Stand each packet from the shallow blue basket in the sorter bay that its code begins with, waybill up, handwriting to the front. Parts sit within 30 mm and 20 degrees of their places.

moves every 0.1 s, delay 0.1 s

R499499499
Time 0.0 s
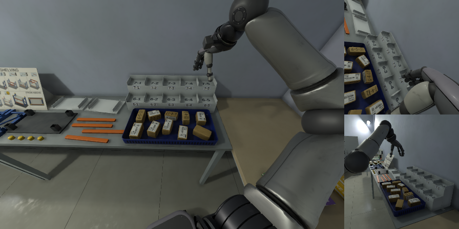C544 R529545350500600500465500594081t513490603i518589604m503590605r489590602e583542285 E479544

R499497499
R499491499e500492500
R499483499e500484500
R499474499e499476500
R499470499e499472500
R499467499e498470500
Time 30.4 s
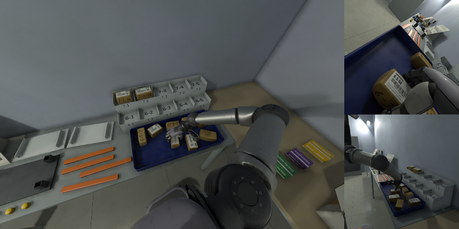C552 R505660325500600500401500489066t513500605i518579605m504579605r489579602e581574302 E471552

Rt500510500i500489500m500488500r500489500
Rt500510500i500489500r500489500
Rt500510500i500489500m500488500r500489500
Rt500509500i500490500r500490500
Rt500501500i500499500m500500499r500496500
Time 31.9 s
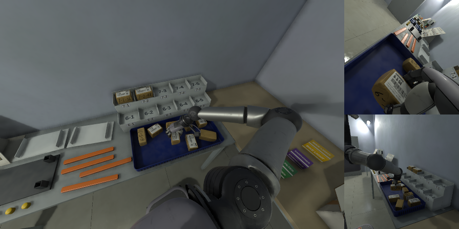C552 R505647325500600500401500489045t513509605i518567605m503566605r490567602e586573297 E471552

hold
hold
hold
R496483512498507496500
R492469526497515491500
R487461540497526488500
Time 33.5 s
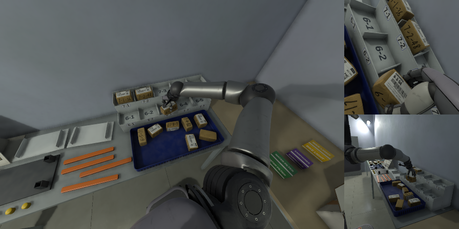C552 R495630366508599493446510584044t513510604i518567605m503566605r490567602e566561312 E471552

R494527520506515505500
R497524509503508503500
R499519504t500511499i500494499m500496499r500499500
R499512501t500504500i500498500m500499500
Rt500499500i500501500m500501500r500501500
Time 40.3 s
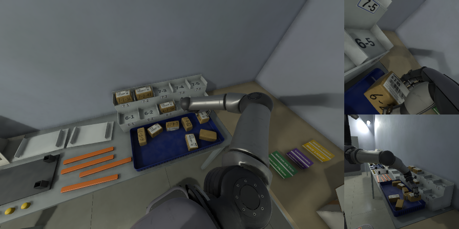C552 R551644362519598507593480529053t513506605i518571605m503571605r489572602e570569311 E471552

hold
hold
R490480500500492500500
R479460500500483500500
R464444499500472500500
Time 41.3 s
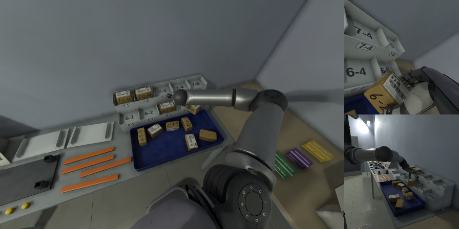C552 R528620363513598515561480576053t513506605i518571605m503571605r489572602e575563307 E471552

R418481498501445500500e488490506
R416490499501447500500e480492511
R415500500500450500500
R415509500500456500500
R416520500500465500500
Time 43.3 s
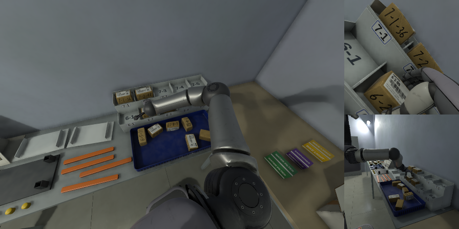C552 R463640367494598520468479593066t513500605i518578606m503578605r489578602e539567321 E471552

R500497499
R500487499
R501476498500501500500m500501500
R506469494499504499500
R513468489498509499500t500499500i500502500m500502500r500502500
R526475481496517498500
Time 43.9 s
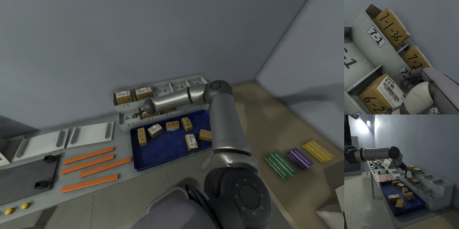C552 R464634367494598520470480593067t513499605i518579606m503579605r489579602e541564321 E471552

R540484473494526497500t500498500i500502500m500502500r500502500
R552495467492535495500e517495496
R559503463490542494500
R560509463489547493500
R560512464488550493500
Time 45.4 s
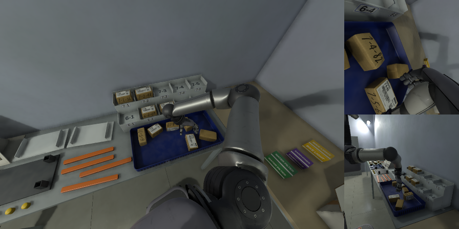C552 R526645328507595469597501525071t513497605i518581605m503581605r489582602e561565315 E471552

hold
hold
hold
hold
hold
R500518497500499500500m500499500
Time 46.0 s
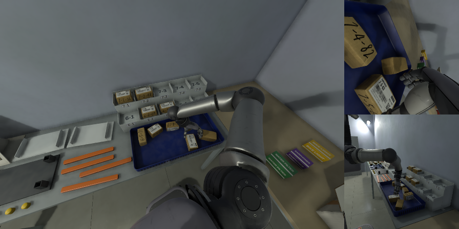C552 R530647325506594466599500517071t513497605i518581605m503581605r489582602e564566314 E471552

R501535494e489516506
R501543493e487519507
R501538494500499500500e488518505
R500525495t500501500
R500514497
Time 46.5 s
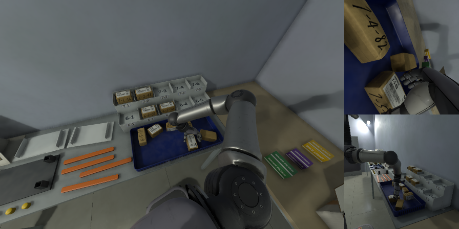C552 R531659324506594466598500517071t513497605i518581605m503580605r489582602e560571316 E471552

hold
hold
hold
Rt500503500i500496500m500496500r500496500
Rt500511500i500489500m500488500r500489500
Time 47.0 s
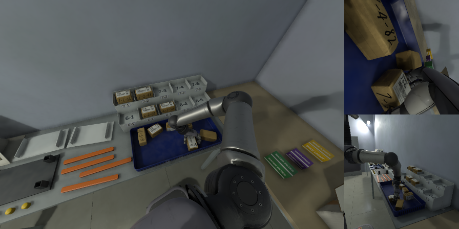C552 R531663323506594466598500518070t513498605i518581605m503580605r489581602e559573317 E471552

Rt500511500i500489500m500488500r500489500
Rt500510500i500489500m500488500r500489500
Rt500498500i500490500m500498500r500490500
Rt500504500i500499500r500496500
Rt500512500i500499500r500499500
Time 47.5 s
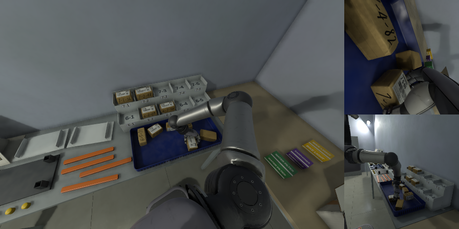C552 R531663323506594466598500518051t513504605i518568606m503569605r489567603e559573317 E471552

Rt500519498i499499499m500498499
R499497499t500516499i499496500
R500487499i500492499m501494499r501498499
R500475499i500490499m501493499
R499462499i500491499
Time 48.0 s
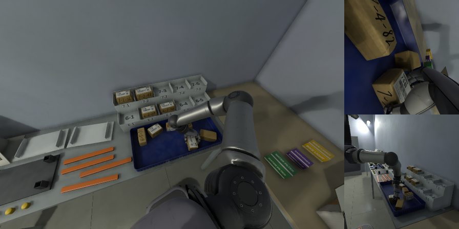C552 R531661323506594466598500518049t513508605i518570605m503570605r489569602e559572316 E471552

R499455499t499514498
R499464499
R500478499
hold
hold
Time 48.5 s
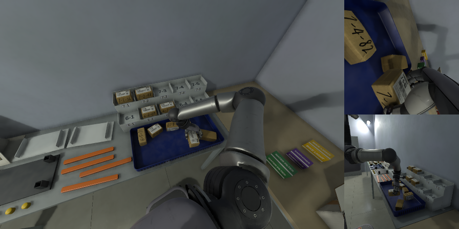C552 R531648323506594466598500518049t513508604i518569605m504569605r490569602e564566314 E471552

hold
R499499499
R499497501500499500500
R501489516500495502500e506499497
R504480533499489505500
R507471550498481508500
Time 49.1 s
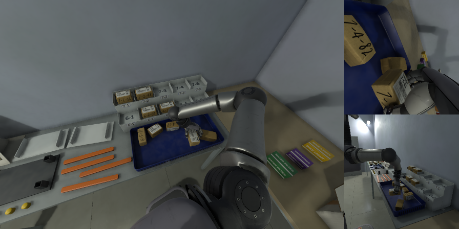C552 R531646326506594466598501521049t513508604i518569605m504569605r490569602e565566314 E471552

R509465559498475509500
R510462564498468510500
R510461566499464510500
R510462567499460509500
R510463568500457508500e509495493
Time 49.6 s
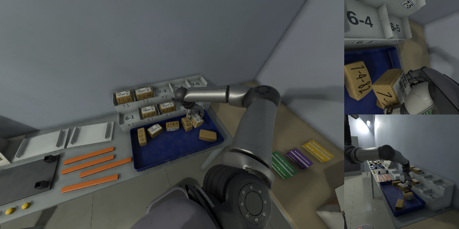C552 R535633350506594466582515555049t513508604i518569605m504569605r490569602e570562310 E471552

R510464568502454506500e507498495
R510464568504453504500
R509466569506453501500
R509468569507454499500
R508471570508456497500
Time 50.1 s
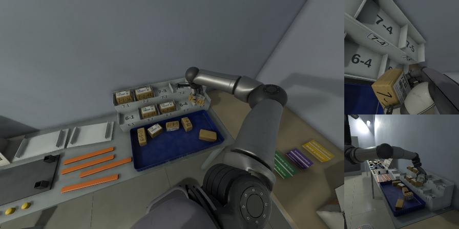C552 R540619378518595476533517593049t513508604i518569605m504569605r490569602e572559308 E471552

R509475571509458496500
R508482571510463495500
R507491568511468495500
R505504557510474495500
R503515544508480496500
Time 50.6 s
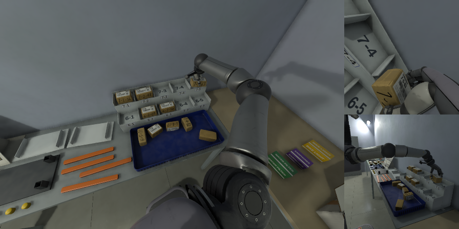C552 R544612406530595499482506598049t513508604i518569605m504569605r490569602e563559313 E471552

R501523529506487497500
R499526517504492498500
R498524508
R498519503t500511500i500495500m500496500r500499500
R498512500t500504500i500498500m500499500
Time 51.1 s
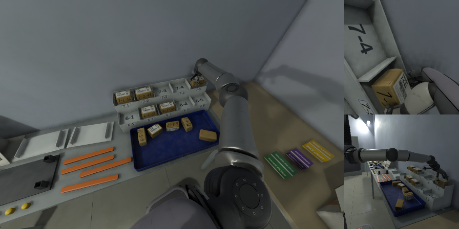C552 R545621417533594510467502595049t513508604i518569605m504569605r490569602e553566318 E471552

R499506499t500499500i500501500m500501500r500501500
Rt500498500i500502500m500502500r500502500
Rt500497500i500503500m500503500r500504500
Rt500496500i500504500m500504500r500505500
Ri500505500m500505500r500506500
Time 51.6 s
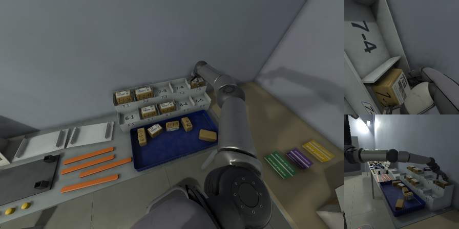C552 R545624417533594510467501594055t513504605i518572605m504572605r490572602e552568319 E471552

Rt500498500r500504500
hold
R499497498t499501500i499500500
R499486497
R499472496500498499500
R499462491498492499500e515485494
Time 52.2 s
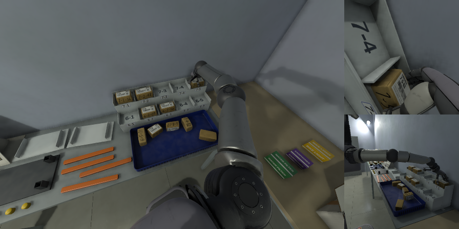C552 R545623417533594510467501594061t513502605i517576605m503576605r490576602e552568319 E471552

R498460483495484498500i501500500r500499500e522486491
R495469470493475497500
R493482458492467496500
R490498446492458497500
R488510439492452497500
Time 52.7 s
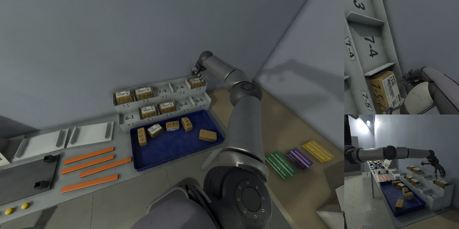C552 R544610410533593512446508584060t512503605i518576605m503576605r490576602e562562314 E471552

R487520435495448499500
R487527434499446501500
R487533432504446504500
R488538431508448506500
R488542430512453508500
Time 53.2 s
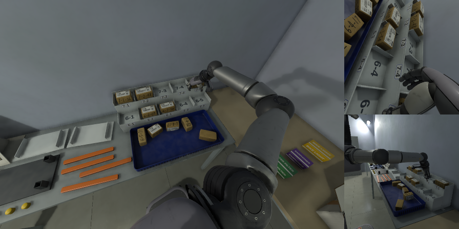C552 R538618386522594528405513530060t512503605i518576605m504576605r490576602e581567302 E471552

R488544430515458510500
R488546430517466510500
R488547432518473510500
R488544438516481508500
R489537447513487506500
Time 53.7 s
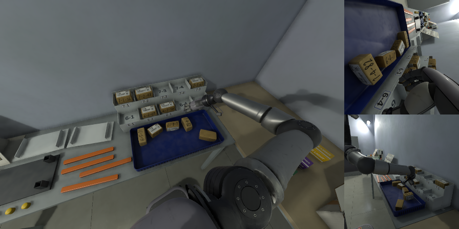C552 R532635360489586550403502476060t512503605i518576605m504576605r490576602e594575285 E471552

R492524465
R496513481e504500491
hold
hold
hold
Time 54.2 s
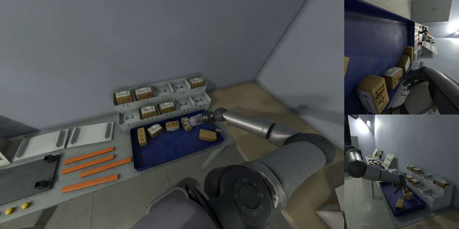C552 R529645347479579558406501465060t512503605i518576605m504576605r490576602e598577277 E471552

hold
R495518506493500498500r500501500
R493536512487500496500
R492543515487500495500
R494539512
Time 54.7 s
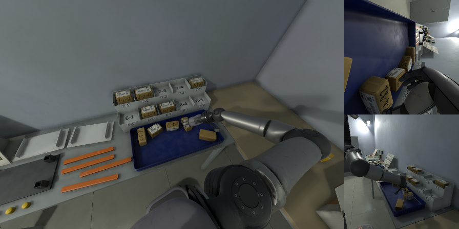C552 R528650348480582553406500465060t512503605i518576605m504576605r490576602e595577283 E471552

R497526507
R499515502
hold
hold
R499500500
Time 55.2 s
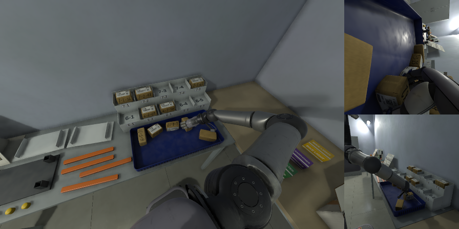C552 R527660351482586547406500465060t512503605i518576605m504576605r490576602e589575293 E471552

Rt500504500i500496500m500496500r500496500
Rt500512500i500488500m500488500r500488500
Ri500488500m500488500r500488500
Rt500511500i500488500m500488500r500488500
Rt500503500i500498500
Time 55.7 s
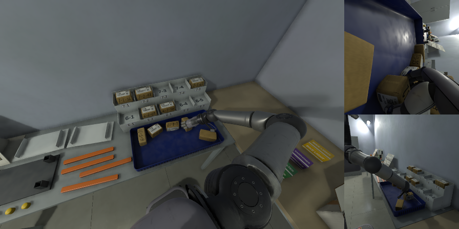C552 R527661351483586547406500465043t512511605i518567605m504567605r490567602e589575293 E471552

Rt501505499i500499499m500501499r500499500
Rt501512498i499497499m500501499r500499500
Rt501516498i499494499m500500499
R500497499t500514498m500497499
R500487499t500515498i500490499m500494499
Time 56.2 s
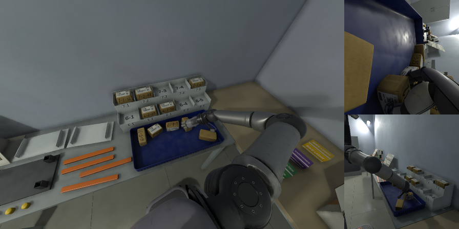C552 R527661351483586547406500465041t513512604i517566605m503566605r489564603e589575293 E471552

R499475499t499514498
R499461500r500497499
R499455499
R500464500
R500479500
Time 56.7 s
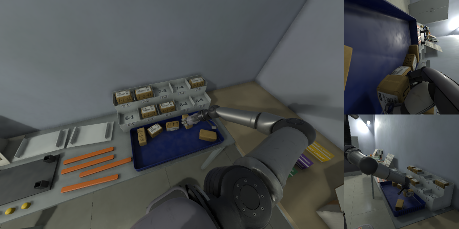C552 R527651351482586547406500465040t513512605i518564605m503564605r489564602e592576287 E471552

hold
hold
hold
hold
R499499499
R499498498498502501500
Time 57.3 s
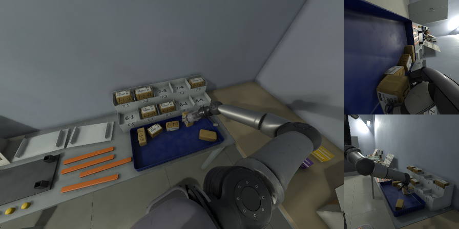C552 R527646351483587547406500465040t513512605i518564605m503564605r489564602e594576285 E471552

R497492491489512506500
R495485483478523511500
R493484478470531515500t498515498i500492499r501498500
R494487476465534518500
R494491477463535519500
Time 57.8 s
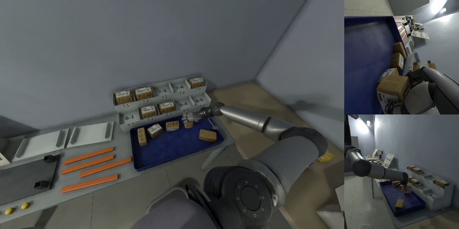C552 R526642345481593531402483491040t512512605i518564605m503564605r489564602e596577281 E471552

R495495478461535520500
R495498479460534521500
R496501480460533521500
R496505480459531522500t501516498m500496500
R496509480459529522500
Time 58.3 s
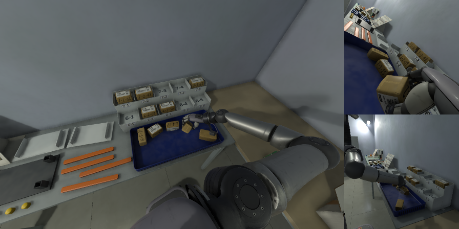C552 R524641336459591493419468549040t511512605i518564605m503564605r490564602e598578274 E471552

R497515481458528523500
R498520483458527523500
R499526486461524521500e497512503
R499529491466520518500
R499526495477513512500
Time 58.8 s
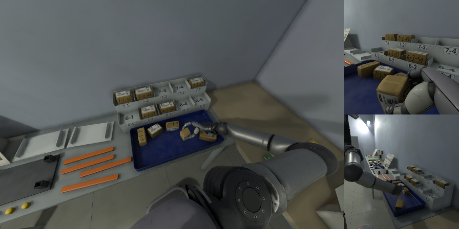C552 R522648328427561470453487587040t511512605i518564605m503565606r490565602e599582271 E471552

R500520498487507507500t501512498i500494499m500497499r500498499
R500513499t500504500i500498500m500499500r500499500
Rt500499500i500501500m500501500r500501500
R499503499t500498500i500502500m500502500r500502500
Rt500497500i500503500m500504500r500504500
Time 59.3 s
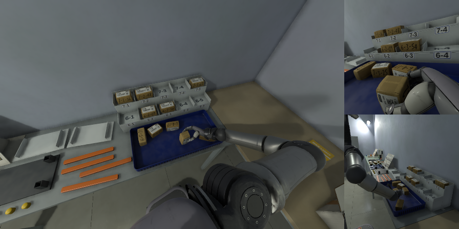C552 R521654327419549468462498592043t511510605i518565606m503565606r490565602e597585274 E471552

Rt500496500i500504500m500505500r500505500
Rt501497500i500505500m500505500r500505500
Rt501499500
hold
hold
hold
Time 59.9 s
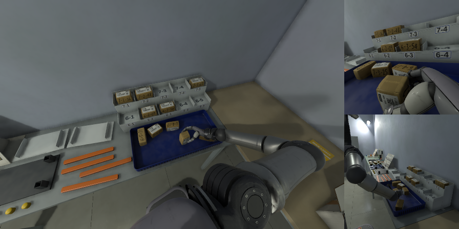C552 R521654327419550468461498592052t512507605i518571606m503572606r490571602e597586275 E471552

R499500501
hold
hold
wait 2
R509497504r500501500
R520493509501499500500t500499500i500502500m500502500r500502500
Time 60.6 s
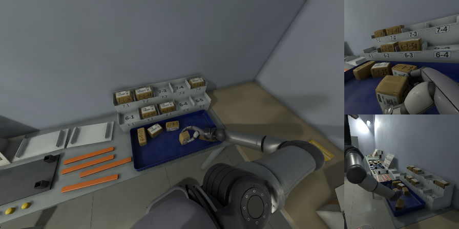C552 R521654327419550468461498592052t512507605i518571606m503572606r490571602e597586275 E471552

R528486511510495498500
R531480511521489495500t500497500i500503500m500503500r500503500
R527475505532483491500
R522473499539480489500t501496500i500503500m500503500r500503500
R513474491543478488500
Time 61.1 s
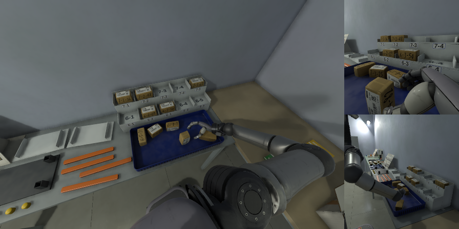C552 R532648331427562471450480584057t512505605i518574606m503575606r490575602e598584271 E471552

R506477485544477488500t500497500i500503500m500503500r500503500
R499483479545477488500
R494488476545477488500t500498500
R491494475545477488500
R489499474545476487500
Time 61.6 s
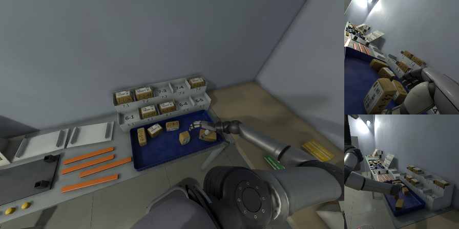C552 R534642325445584497423451541064t513501605i518577606m503578606r490578602e601585259 E471552

R488504474545476487500
R487508474545476488500
R487513475545476488500
R488518477545477488500
R490525479544477488500
